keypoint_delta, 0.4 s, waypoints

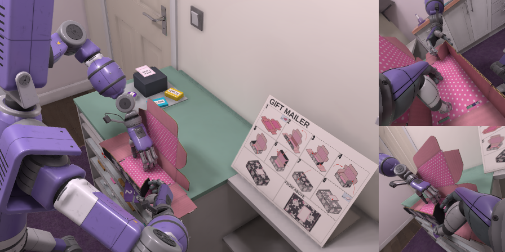R -140 980 843, -70 46 55, 58 -7 81, 47, tips 15 17 125, 21 81 126, 4 77 125, -12 77 122. L -175 1001 1008, -3 100 -2, -62 0 79, 64, tips 15 -10 124, 21 -91 126, 4 -87 124, -13 -92 121. Base. Camera 1817, 0 64 77, 100 -1 0

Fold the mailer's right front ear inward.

R491499509510497518497503492t500507500i500492500m500492500r500492500 L497514503493501504504500490t499507500i500500500m499496501r500500500
